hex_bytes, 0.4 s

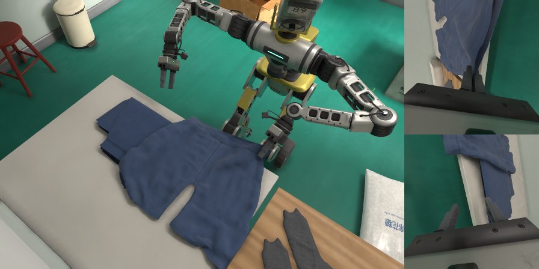R -139 983 938, -11 66 -74, -43 -71 -57, 60. L 253 1006 599, -56 59 -58, 49 80 34, 3. Base. Camera 1052, 2 82 57, 100 -2 0

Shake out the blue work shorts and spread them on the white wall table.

80080080080080080073D88C6957217A480DB72FFF800800800
